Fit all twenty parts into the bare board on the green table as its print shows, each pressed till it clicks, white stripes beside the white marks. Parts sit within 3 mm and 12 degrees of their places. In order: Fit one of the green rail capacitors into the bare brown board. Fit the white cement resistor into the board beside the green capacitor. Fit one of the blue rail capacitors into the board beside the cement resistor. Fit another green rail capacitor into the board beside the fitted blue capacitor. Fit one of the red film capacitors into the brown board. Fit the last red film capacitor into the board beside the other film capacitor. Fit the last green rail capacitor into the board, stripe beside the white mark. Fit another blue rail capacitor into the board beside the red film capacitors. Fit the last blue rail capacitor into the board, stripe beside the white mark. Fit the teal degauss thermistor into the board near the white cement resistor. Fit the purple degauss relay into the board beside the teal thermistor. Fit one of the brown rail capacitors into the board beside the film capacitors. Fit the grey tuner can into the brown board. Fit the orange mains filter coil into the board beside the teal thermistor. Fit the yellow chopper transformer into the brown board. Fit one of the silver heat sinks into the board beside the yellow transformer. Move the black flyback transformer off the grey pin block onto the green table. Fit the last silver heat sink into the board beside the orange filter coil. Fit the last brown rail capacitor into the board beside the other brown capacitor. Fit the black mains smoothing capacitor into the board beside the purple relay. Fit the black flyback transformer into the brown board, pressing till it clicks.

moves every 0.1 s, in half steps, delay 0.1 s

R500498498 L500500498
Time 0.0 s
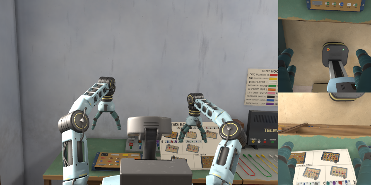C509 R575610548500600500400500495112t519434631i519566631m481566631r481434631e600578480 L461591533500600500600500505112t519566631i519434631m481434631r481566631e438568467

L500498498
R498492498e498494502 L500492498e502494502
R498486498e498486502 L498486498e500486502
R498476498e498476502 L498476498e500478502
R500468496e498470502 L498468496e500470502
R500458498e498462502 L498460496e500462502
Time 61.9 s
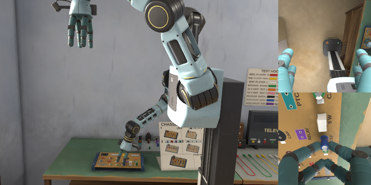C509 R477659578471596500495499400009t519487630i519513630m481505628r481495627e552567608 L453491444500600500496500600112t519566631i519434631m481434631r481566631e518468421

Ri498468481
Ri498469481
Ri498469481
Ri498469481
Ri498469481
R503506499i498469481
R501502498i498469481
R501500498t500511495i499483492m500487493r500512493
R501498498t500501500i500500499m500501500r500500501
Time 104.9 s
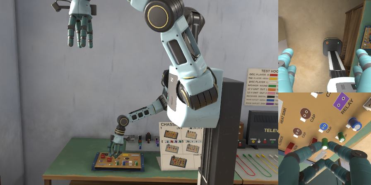C509 R464653583476595483559501419006t519489630i519512630m481506628r481495628e547571606 L452491444500600500496500600112t519566631i519434631m481434631r481566631e518468421

R496498472500468500500
R497498477500476500500
R499496486500484500500
hold
hold
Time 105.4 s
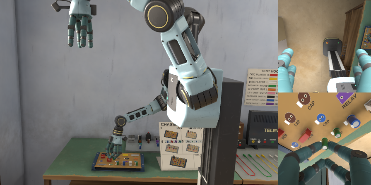C509 R463653578480596478574500432006t519489630i519512630m481506628r481495628e543571606 L452491444500600500496500600112t519566631i519434631m481434631r481566631e518468421

hold
hold
R494500491
R488504486
R482512480
R484518481498502499500
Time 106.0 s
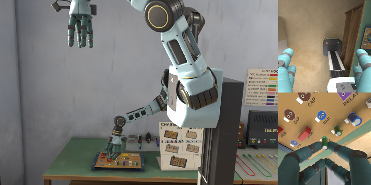C509 R461653577480596478574500433006t519489630i519512630m481506628r481495628e542572605 L452491444500600500496500600112t519566631i519434631m481434631r481566631e518468421

R488520486
R496520491
R500514496
hold
hold
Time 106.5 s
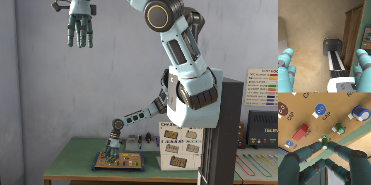C509 R459657574481596477574499432006t519489630i519512630m481506628r481495628e539575602 L452491444500600500496500600112t519566631i519434631m481434631r481566631e518468421

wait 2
R500502500
R500504500
R502506501
R503506499
R503510499
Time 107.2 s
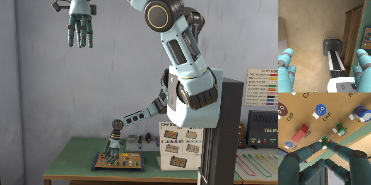C509 R459658574481596478574499432006t519489630i519512630m481506628r481495628e539576601 L452491444500600500496500600112t519566631i519434631m481434631r481566631e518468421

R501512498
R501512498
R501514498
hold
hold
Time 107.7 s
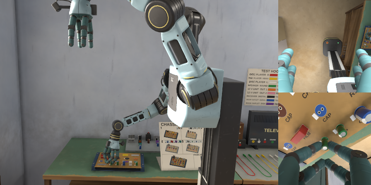C509 R459659574481596478574499432006t519489630i519512630m481506628r481495628e539576601 L453491444500600500496500600112t519566631i519434631m481434631r481566631e518468421

hold
R503506499
Rt500514494i500475486
hold
R503504499
R503502499
R501500498t500507497i500487494m500491496r500509496
R501498498t500501500i500501500m500499500r500499500
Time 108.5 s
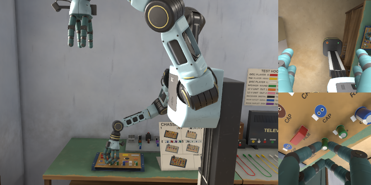C509 R459660574481596478574499432006t519489630i519512630m481506628r481495628e539576600 L453491444500600500496500600112t519566631i519434631m481434631r481566631e518468421

Rt500498500i500502500m500502500r500498500
R503496499t500496500i500504500m500504500r500496500
R504488498t500496500m500504500
R501474498
R500464512500502500500t500498500m500505501r500495501
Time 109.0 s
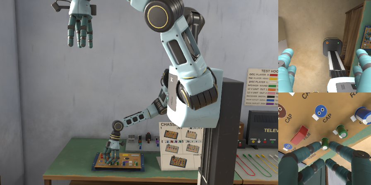C509 R459659574481596478574499432014t519485630i519516630m481509629r481491629e539576601 L452491444500600500496500600112t519566631i519434631m481434631r481566631e518468421

R498460538500508500500t500498501m500506502r500493502
R496464568500520500500t500495501i500504501m500509502r500490502e511478521
R495472597499532502500e514478520
R493478615499540502500t500497500m500505501
R494486622499546502500i500502500r500497501
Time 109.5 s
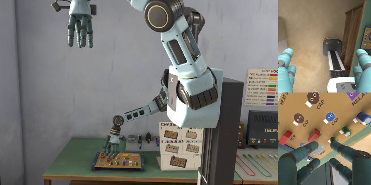C509 R458653583479595479567499426022t519480631i519519631m481518631r481482630e541572605 L452491444500600500496500600112t519566631i519434631m481434631r481566631e518468421

R496488623501548503500
R498492620501550503500m500501500
R501492618501550503500m500501500r500499500
R503494614501552503500
R505496611502552501500
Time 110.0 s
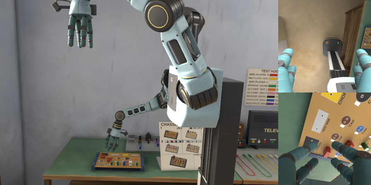C509 R456651608472595486540499408025t519479631i519521631m481520631r481479631e542568608 L452491444500600500496500600112t519566631i519434631m481434631r481566631e518468421

R509496608502550501500
R510498607502550501500
R512498603501550503500
R514498600501550503500
R519498596503550502500
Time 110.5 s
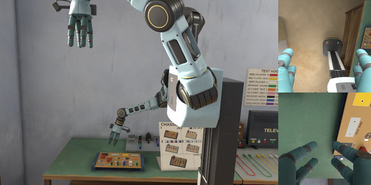C509 R457650631468595497505499400025t519479631i519521631m481521631r481479631e541568608 L452491444500600500496500600112t519566631i519434631m481434631r481566631e518468421

R523500593503550502500
R527500591503550502500
R529500588502550501500
R534500583502550501500
R539502579502552501500
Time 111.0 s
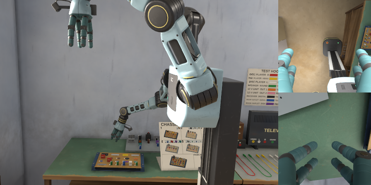C509 R461651651468594509471499404025t519479631i519521631m481521631r481479631e538567608 L452491444500600500496500600112t519566631i519434631m481434631r481566631e518468421

R545502576503552502500
R548502571503552502500
R554504565503550502500
R560504560502550501500
R565504551502550501500
